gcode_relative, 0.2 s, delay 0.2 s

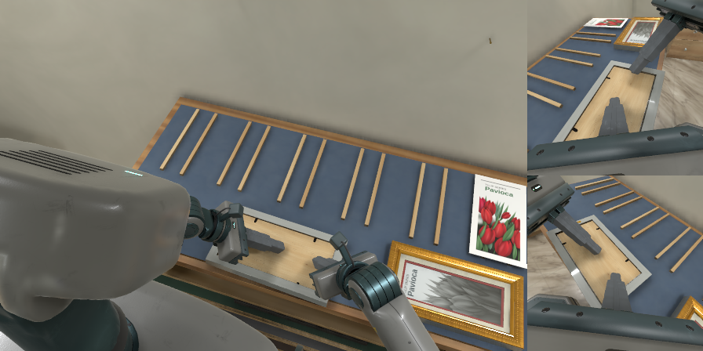R 496 -114 61, 47 44 -76, 69 -73 0, 0. L 513 -9 43, 36 -65 -67, -88 -48 0, 0. Base. Camera -16 -174 1004, 59 22 -78, 34 -94 -1

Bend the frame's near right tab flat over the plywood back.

T1 G91 G1 X-12.1 Y9.0 Z-6.7
T2 G91 G1 X0.0 Y0.0 Z0.0 A0.0 B0.0 C0.0 S0.1
